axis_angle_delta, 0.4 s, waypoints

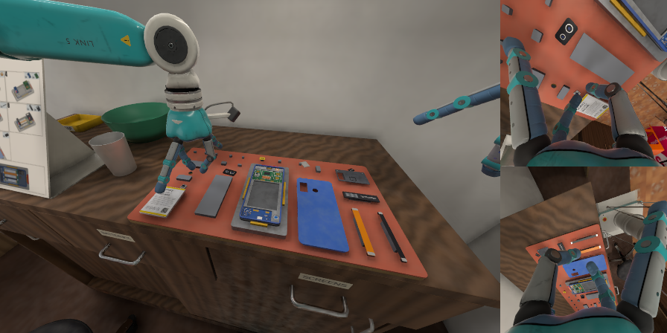R 362 -217 186, 1 1 -100, -47 89 0, 16, tips 0 -15 123, 96 0 109, 0 15 123, -96 0 109. L 420 196 71, -7 0 -100, -18 -98 1, 13, tips 0 14 123, 93 0 111, 0 -13 123, -97 0 108. Base. Camera 161 19 291, 78 18 -60, 22 -98 0

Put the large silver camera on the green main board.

right position: 0.0 0.0 0.0; gripper: 1.6; thumb: 0.0 0.0 0.0; index: 0.1 0.0 0.0; middle: 0.0 0.0 0.0; ring: -0.1 0.0 0.0
left position: -1.1 3.9 -1.4; rotation: 0.20 0.42 -0.88 3.2; gripper: 1.3; thumb: 0.0 0.0 0.0; index: 0.4 0.0 -0.3; middle: 0.0 0.0 0.0; ring: 0.0 0.0 0.0
